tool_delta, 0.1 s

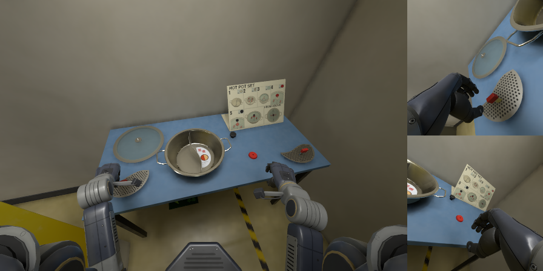R 272 548 280, 7 94 34, 18 -34 92, 30, tips 15 24 125, 21 70 125, 4 69 125, -12 70 122, -28 72 109. L -379 583 283, -31 95 8, 25 16 -95, 30, tips 15 -25 124, 21 -70 125, 4 -70 125, -13 -70 122, -27 -72 109. Base. Head 0 47. Camera 1490, 0 73 68, 100 0 0

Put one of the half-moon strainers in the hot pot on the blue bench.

R500500500500500500499t500500500i500500500m500500500r500500500l500500500 L495501502499499498499t500500500i500500500m500501500r500500500l500500500 B500500500
